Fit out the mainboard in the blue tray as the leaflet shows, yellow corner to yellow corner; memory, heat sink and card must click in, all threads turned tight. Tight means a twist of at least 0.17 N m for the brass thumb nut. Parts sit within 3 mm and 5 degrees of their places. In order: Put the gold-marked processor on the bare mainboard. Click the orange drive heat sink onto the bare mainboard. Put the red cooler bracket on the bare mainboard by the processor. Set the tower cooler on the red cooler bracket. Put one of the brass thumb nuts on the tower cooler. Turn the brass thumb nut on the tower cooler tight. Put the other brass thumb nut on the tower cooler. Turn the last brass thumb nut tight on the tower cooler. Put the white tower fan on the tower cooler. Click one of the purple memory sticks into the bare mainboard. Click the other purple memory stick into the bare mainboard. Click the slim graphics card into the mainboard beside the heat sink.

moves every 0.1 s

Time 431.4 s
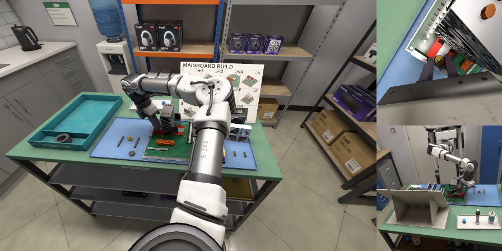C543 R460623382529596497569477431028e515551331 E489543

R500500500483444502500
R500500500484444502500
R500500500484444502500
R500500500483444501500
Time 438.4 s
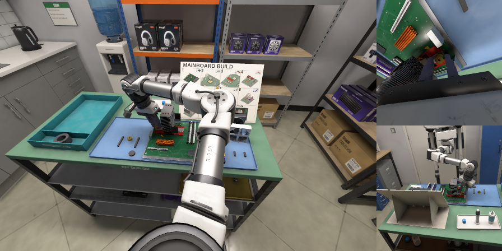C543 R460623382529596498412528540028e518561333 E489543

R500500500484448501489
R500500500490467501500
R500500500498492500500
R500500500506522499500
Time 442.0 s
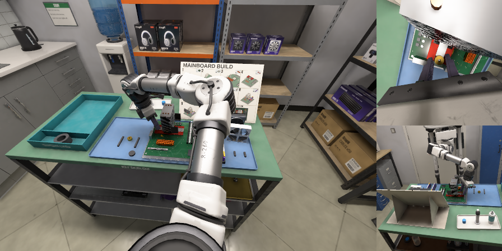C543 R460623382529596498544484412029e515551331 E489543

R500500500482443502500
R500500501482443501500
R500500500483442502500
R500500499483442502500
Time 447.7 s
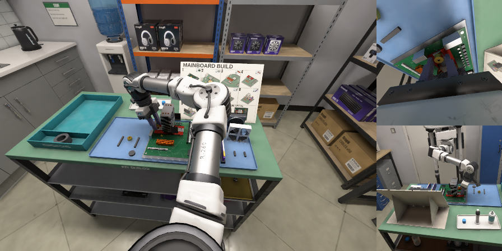C543 R460623382529595489536500593028e513555332 E489543

hold
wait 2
R500491500501501501500
R497483500502502502500e505495497
R489484497507504506500
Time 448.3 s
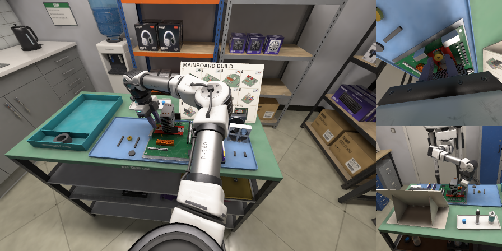C543 R460620382528596490538499593028e514554332 E489543

R479492494511507510500
R470499491516511515500
R463505488519514521509
R460507487519516524500
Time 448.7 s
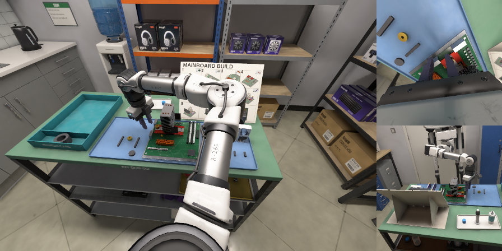C543 R450618379511599506550489586028e523552328 E489543

R459507486517517526500
R459508486514515526500
R462508487512513524500
R473511490508509518500
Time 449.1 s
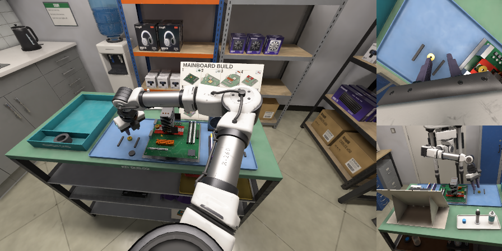C543 R430622373476591533573495568037e530555326 E489543

R485513494504506512500
R494509499502503506500
hold
hold
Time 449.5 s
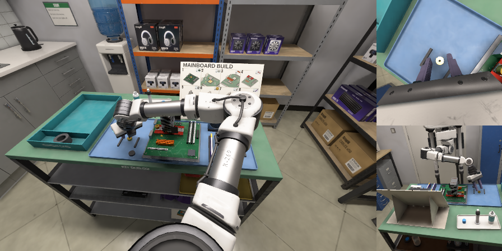C543 R426626371468587538577500564037e532559327 E489543

hold
R500506500
R499512499501499500500
R499514499
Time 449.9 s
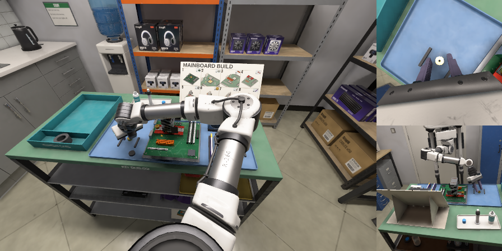C543 R426629371468586539577500564037e532560327 E489543

R500513499
R500510500
R500505500
hold
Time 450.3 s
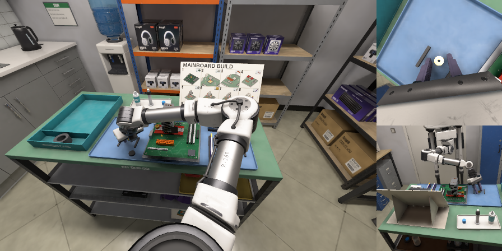C543 R426632371468586539577500564037e532562328 E489543

hold
R500500500500500499481
hold
hold
hold
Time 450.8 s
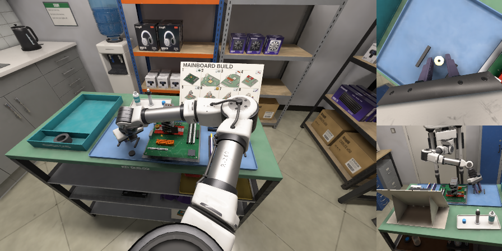C543 R426632371469587539577499564023e531562328 E489543

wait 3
R500500500500500500497
hold
hold
R501488500
R502474500500499500500
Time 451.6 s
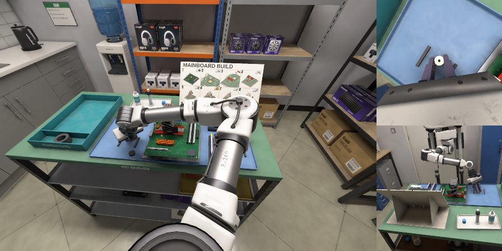C543 R426630371469587539577499564021e532561327 E489543

R508459501500498500500
R515450502500497500500
R526447503500496500500
R536449505500495500500
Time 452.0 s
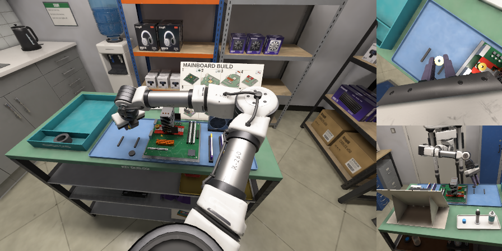C543 R431613371467587538574499567021e539552321 E489543

R545456507499494500500
R551462508499494500500
R556469509500494500500
R558474509500494500500
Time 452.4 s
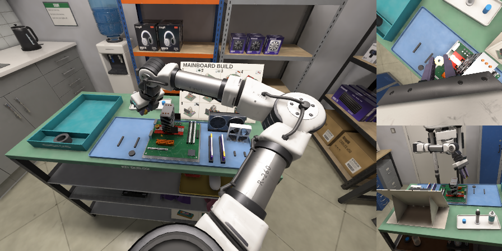C543 R454593375464587534568499574021e554551309 E489543

R561481509499495500500
R560489509499495500500
R554502509500495500500
R544516507500496500500
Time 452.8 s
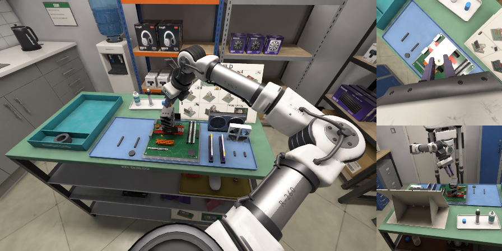C543 R479588378461587531562500579021e565557298 E489543

R530534505500497500500
R519547503500497500500
R509552502
R503549501500499499500
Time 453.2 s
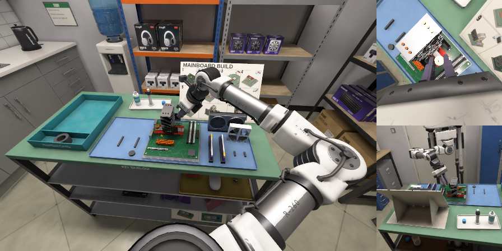C543 R488604380459587529558500581021e570569294 E489543

R500538500500499499500
R500526500
R500514499
hold
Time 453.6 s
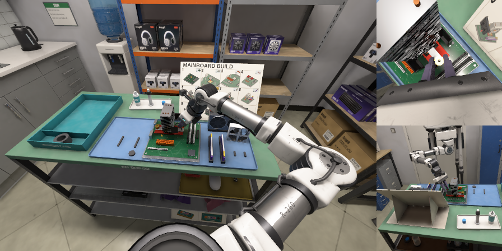C543 R489619380460587529557500582021e571575293 E489543

hold
hold
R499503500500500501500
R498506500
R498506500
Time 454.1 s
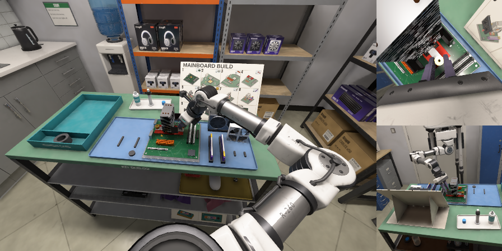C543 R488620380459587529557500582021e571576293 E489543

R499505500
R500505500500501500500
R500504500
R500504500
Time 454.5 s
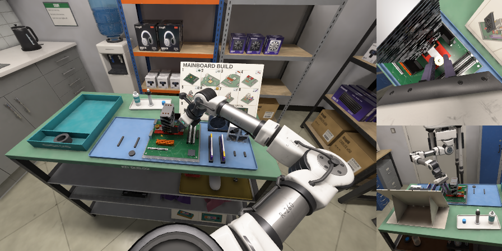C543 R488622380459587529558500581021e571577294 E489543

R500502500
hold
hold
R500501500486519503500
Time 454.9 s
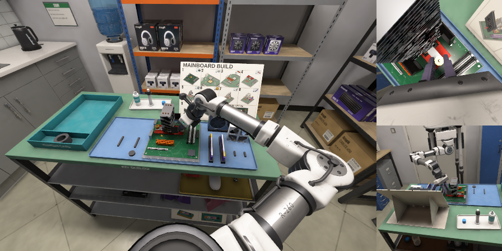C543 R488623380460587528561502579021e571577293 E489543

R500502500473539506500
R500501499468547506500
R500501499469549504500
R500501499470550501500
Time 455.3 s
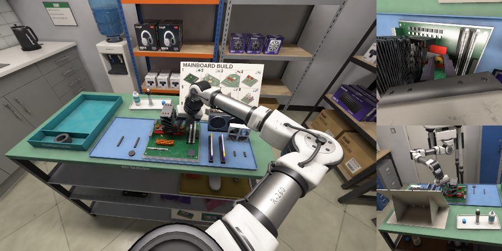C543 R488623379468594512594530513023e565568301 E489543

R500500498471550500500
R500500499476551501500
R499500499481552501500e494487503
R499500499484552501500
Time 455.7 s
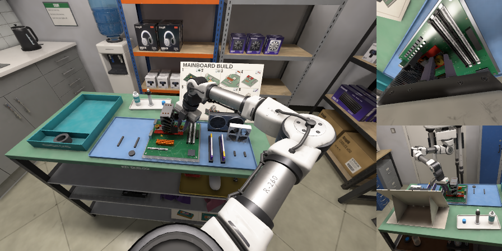C543 R489623379472596502573523435022e560560305 E489543

R499500499484552502500
R499500499484552502500
R499500500484552501500
R499500500484552501500
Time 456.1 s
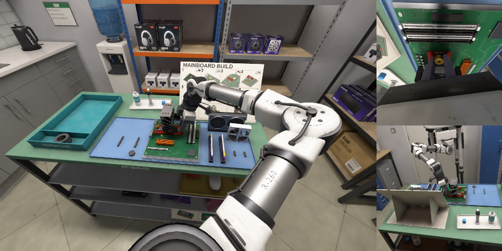C543 R489623379472596502505503400021e558553305 E489543

R499500500486549501510
R499500500491531501508
R499500500498507501500
R500500500506478500500
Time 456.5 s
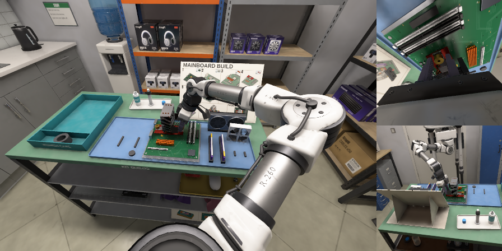C543 R488623379471596503474495404031e556548305 E489543

R501500500513455499500
R501500500517445498500
R500500500518443498500
R500500500517443499500
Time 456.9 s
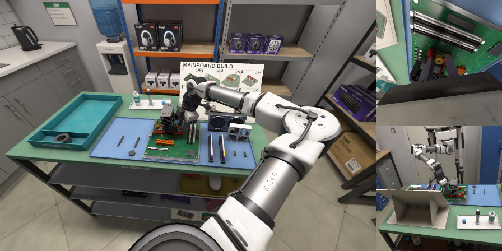C543 R488623379472596503552518416029e559555305 E489543

R500500500517443499500
R501500500517443498500
R501500500518443498500
R500500501518443499500
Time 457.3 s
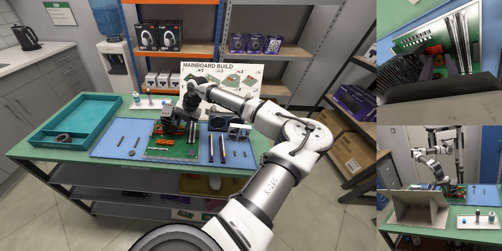C543 R489623379471596503595529490029e561563305 E489543

R500500500517444499500
R500500500517444498500
R500500500517443498500
R500501500517443499500
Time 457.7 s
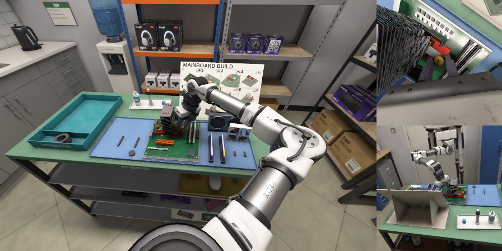C543 R489623379471596503568519571029e562570306 E489543

R500500500517443499500
R500500500518443498500
R500500500518443498500
R500500500517443499500
